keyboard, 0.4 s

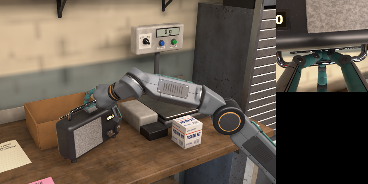R -182 452 1013, -70 53 48, -71 -47 -52, 0, tips 0 -6 147, 6 2 145, -4 3 146. Camera 676, 0 37 93, 100 -1 0

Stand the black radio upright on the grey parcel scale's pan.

> d3 r5 w3 z29
